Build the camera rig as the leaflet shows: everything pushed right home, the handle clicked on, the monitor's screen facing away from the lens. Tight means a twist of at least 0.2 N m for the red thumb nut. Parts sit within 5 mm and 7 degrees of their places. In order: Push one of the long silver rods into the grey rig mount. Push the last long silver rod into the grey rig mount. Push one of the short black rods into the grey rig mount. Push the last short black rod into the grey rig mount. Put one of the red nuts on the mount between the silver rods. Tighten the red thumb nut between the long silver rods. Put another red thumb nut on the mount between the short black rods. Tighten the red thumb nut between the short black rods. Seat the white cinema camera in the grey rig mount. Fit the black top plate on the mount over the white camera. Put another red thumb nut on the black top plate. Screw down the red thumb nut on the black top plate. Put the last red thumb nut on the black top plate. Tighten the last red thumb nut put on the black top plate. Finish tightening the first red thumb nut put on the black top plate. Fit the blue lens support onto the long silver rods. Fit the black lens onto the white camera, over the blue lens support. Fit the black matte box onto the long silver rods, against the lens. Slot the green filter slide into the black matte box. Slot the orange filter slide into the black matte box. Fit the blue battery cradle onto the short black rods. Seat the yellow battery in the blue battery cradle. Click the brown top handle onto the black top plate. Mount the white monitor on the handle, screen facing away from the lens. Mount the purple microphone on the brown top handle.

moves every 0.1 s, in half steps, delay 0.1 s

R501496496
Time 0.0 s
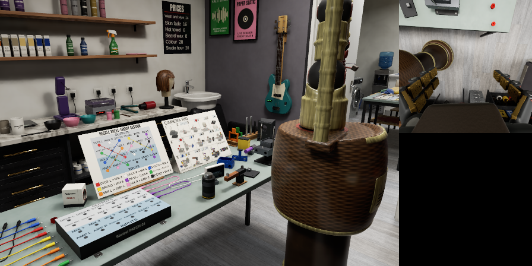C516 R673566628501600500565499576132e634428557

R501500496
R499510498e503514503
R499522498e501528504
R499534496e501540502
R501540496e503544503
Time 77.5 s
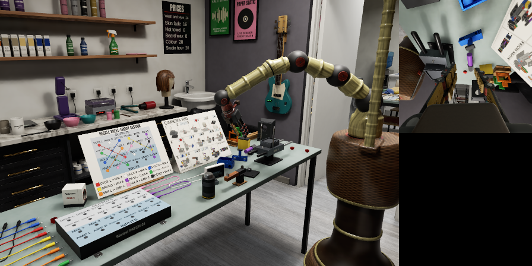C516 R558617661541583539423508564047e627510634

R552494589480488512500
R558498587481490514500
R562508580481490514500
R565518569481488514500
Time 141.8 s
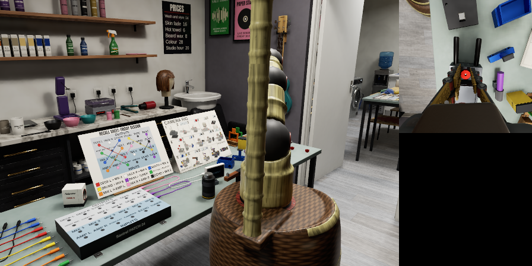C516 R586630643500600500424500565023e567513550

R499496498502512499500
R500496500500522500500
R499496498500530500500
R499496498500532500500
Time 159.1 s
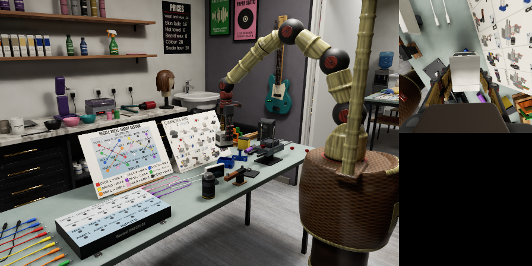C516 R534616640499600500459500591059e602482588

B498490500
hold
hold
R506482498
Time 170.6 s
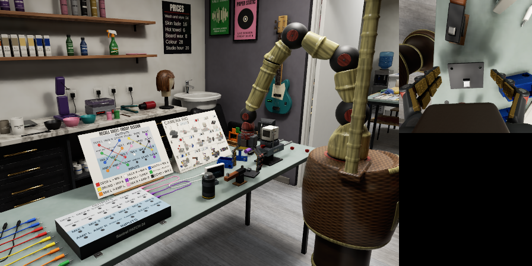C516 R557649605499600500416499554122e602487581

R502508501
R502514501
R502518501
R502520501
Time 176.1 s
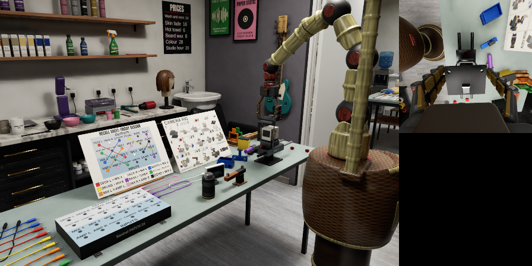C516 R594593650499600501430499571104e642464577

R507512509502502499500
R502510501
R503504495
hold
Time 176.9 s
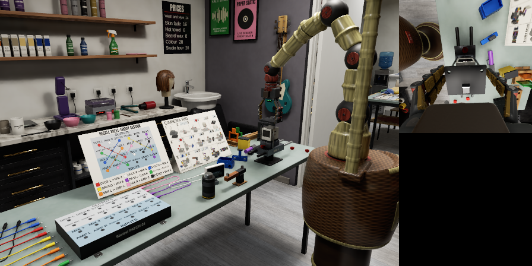C516 R595596652499600501431499573104e641465579

R501502498
R501506498
R499506498499500498500
R499506498
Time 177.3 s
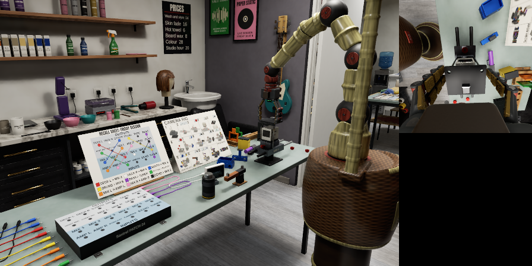C516 R595597652499600501431499572104e641465580

R499508498
R502508499
R502506499
R502504499
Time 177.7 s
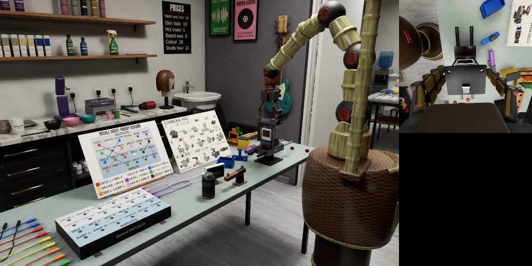C516 R594600652500600500431500572104e640466581

hold
R504500499
R503500497
hold
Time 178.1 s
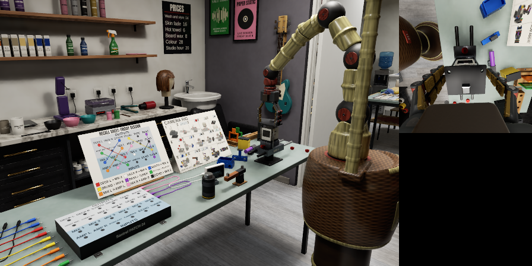C516 R594601652500600501431499572104e639466582

R501500498
R499500498
R499500498
R500502500
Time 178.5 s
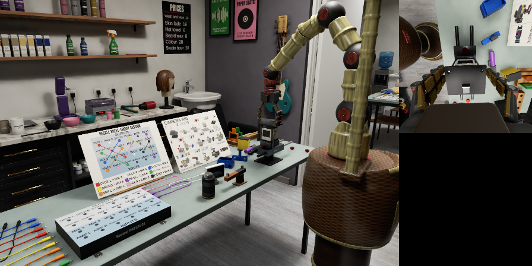C516 R594601652500600501431499572104e639466582

R502504499
R502508499
R501512498
hold
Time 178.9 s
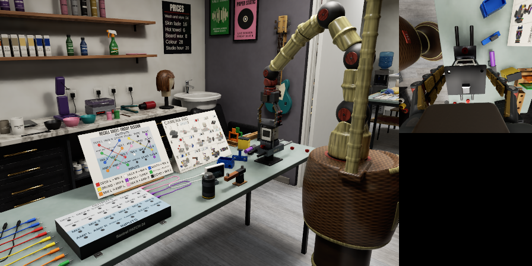C516 R594602652500600500431500572104e639467582

R502494499
hold
hold
hold
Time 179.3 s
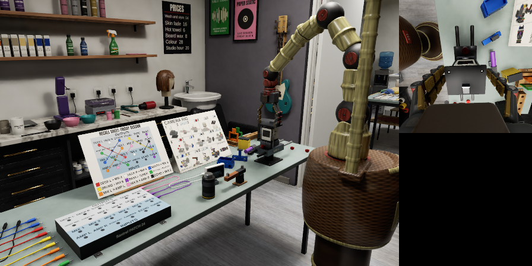C516 R594602652500600500431500572104e639467583

hold
hold
R501496498500500500500
hold
hold
hold
R501496498500500500510
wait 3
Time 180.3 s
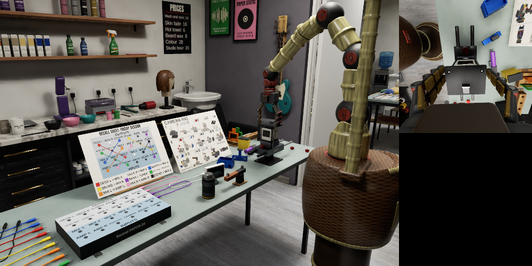C516 R594602652501600500431501572104e639467583

hold
R502498499
R502496499
R499486498502500501500
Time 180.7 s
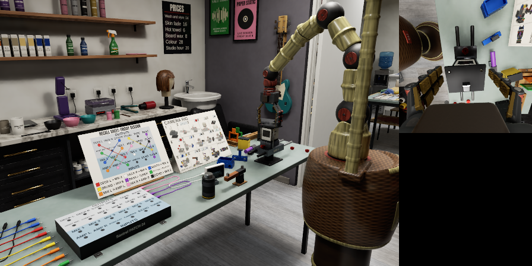C516 R594602652501600500431501572114e639467583

R499478496
R499478496
R499482496
hold
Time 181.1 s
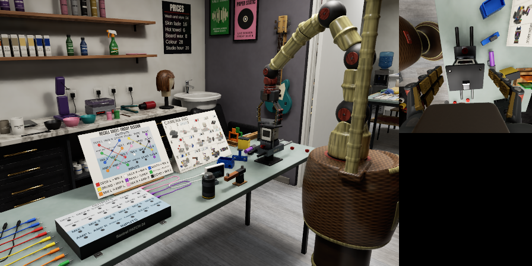C516 R594599652500600501431499572114e640466580

hold
R502498499500500500478
hold
hold
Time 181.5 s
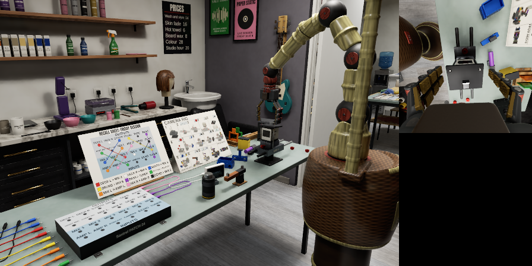C516 R594598652500600501431499572114e640466580

hold
hold
hold
hold
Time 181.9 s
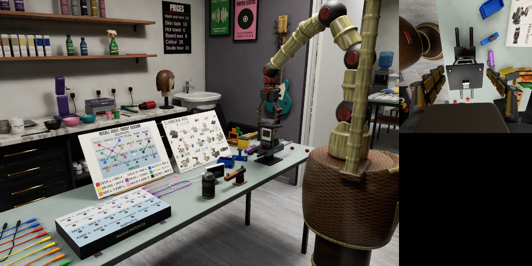C516 R594598652500600501431499572101e640466580

hold
hold
R501500498
R501504498
R502508499
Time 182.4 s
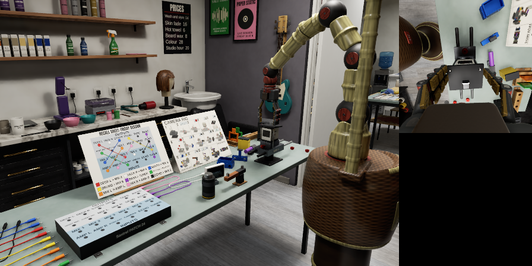C516 R594599651500600501431499572092e640466580

R502512499
R502514499
R502512499
R500516500
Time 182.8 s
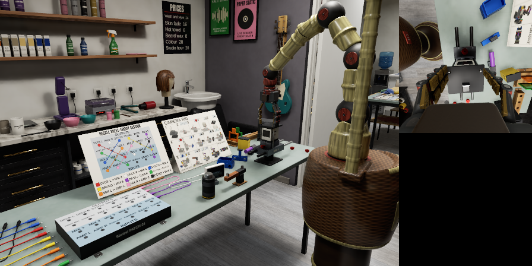C516 R594601652500600501431500572092e639466582

R500518500
R500520500
R500520500
R501516498
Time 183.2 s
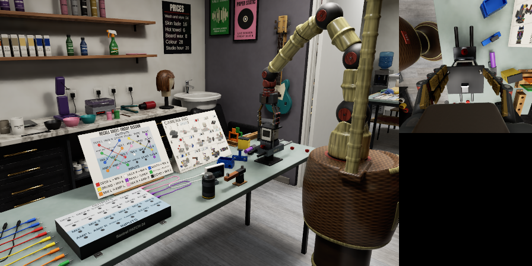C516 R593604652501600500431500572093e638467584

R503516497
hold
R501516498
hold
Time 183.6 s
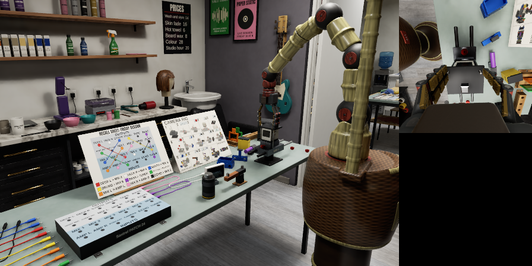C516 R593604652501600500431501572093e637468584

hold
R503508497503500503505
R503498497503500503504
R505482496
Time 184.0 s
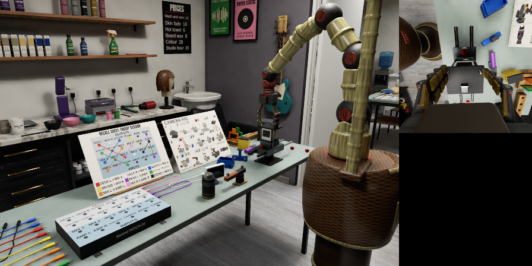C516 R593604652501600500431501572092e637468584

R508464498502500501490
R516448506502500501460
R527448515500502500460
R540458532500502500460
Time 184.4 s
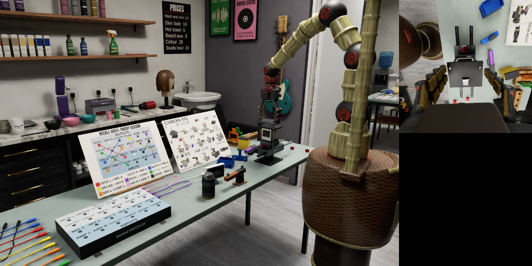C516 R595596653500600501431499572092e640465580

R551470548500502500460
R561480562500504500466
R571486567500506500500
R576492570
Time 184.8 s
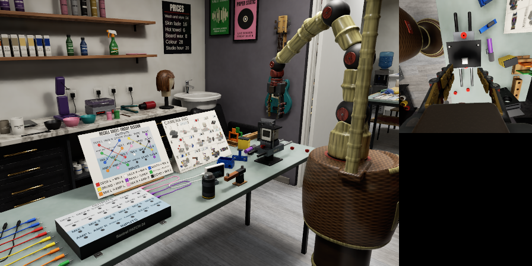C516 R607591664500600501433499574058e644465582

R576494568502504499500
R574496568502504499500
R571500567501506498500
R566514562501506498500
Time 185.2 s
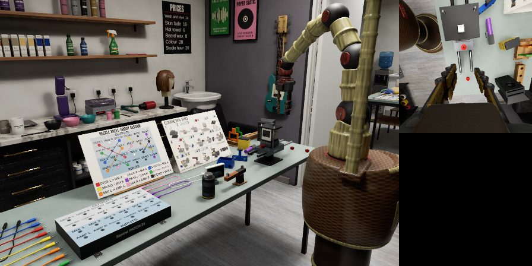C516 R623590680499600500435499576046e648467590

R558530556502504499500
R551550546502504499500
R542566538502504499500
R536580531502504499500
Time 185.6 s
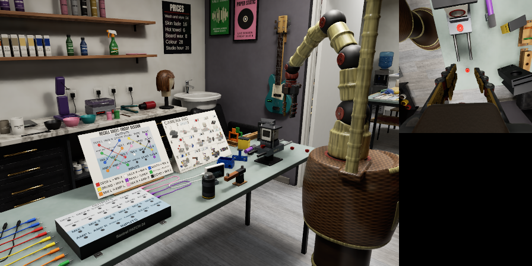C516 R636599692499600500438499579046e650472602

R531588529503504497500
R530592527503506497500
R530590525502506499500
R530588525
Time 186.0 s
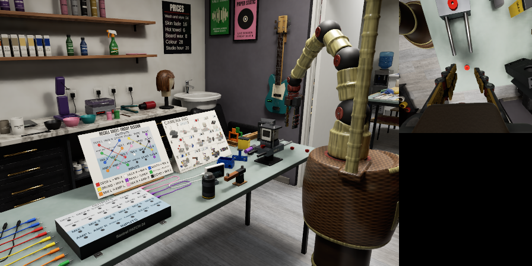C516 R643618699500600500441499581046e652481615

R528586525502504499500
R523580521
R517572516502504499500
R511556509
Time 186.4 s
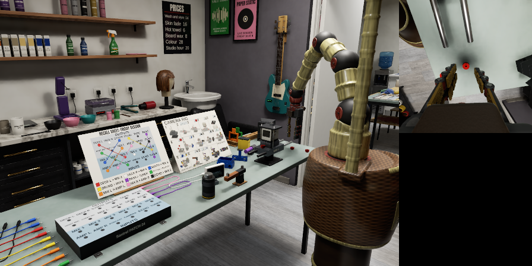C516 R649637705499600500443499582046e654493627

R507542502502502499500
R502524499
R499514498502502499500
R499504498
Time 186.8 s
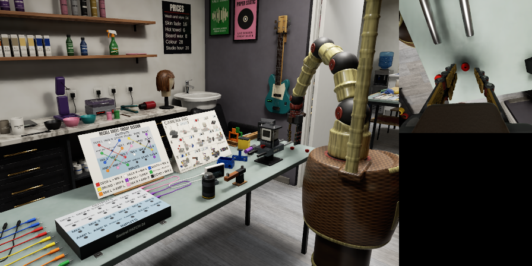C516 R650646706500600501445499584046e655500633

hold
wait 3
R499496496
R498496494
hold
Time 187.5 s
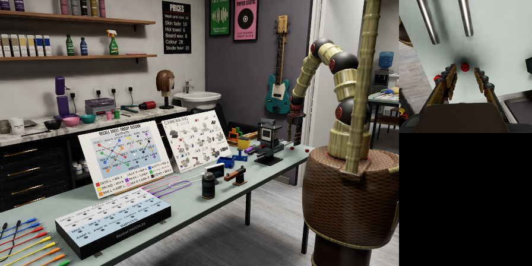C516 R650646706500600501445499584046e655500633

R499498496
hold
hold
R499500498
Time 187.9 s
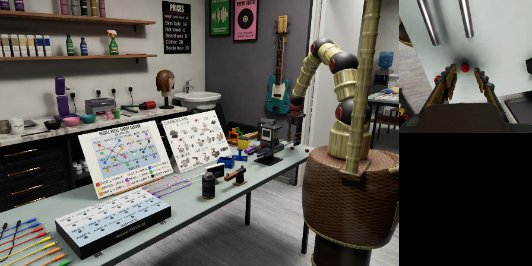C516 R650646706500600501445499584046e654500632

R499506496
R499514496500498500500
R499520498
R499520498
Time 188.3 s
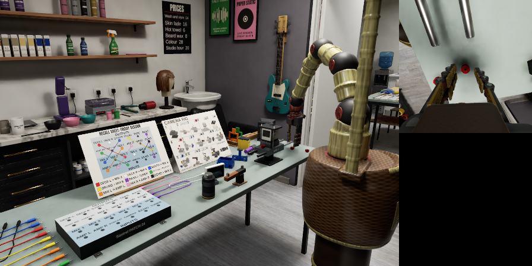C516 R649648705500600501445499583046e654501633

R501518496
R501512496
R501506498
hold
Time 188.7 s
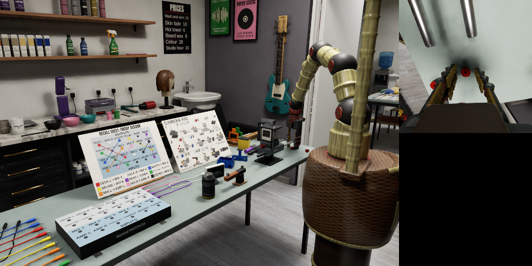C516 R649653705500600501444499583046e654504635

hold
R499496498500500500466
hold
hold
hold
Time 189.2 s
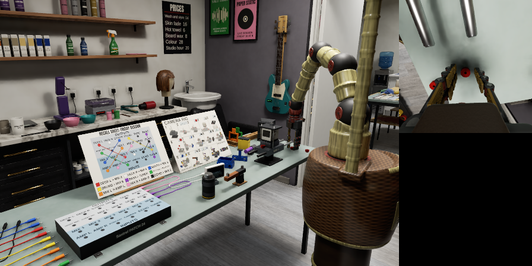C516 R649654705500600501444499583046e654504636

hold
hold
hold
hold
